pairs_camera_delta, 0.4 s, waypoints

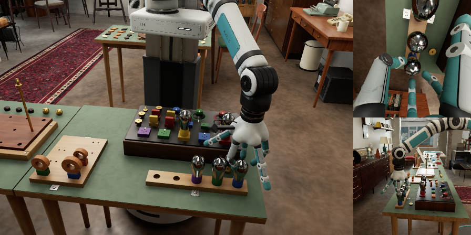R 190 127 796, -3 85 53, 78 -31 54, 47, tips 0 -31 146, 112 -36 130, 19 26 147, -19 25 146, -108 -35 133. Base. Camera 633, 3 -85 -53

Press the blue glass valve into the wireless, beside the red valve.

position x=-1 y=+8 z=+5 rotation rx=-0.1 ry=+0.2 rz=-0.4 grip=-1 thumb thumb_x=+0 thumb_y=+1 thumb_z=+0 index index_x=+1 index_y=+0 index_z=-1 middle middle_x=-1 middle_y=-1 middle_z=+0 ring ring_x=+0 ring_y=+0 ring_z=+0 little little_x=-2 little_y=-1 little_z=-2
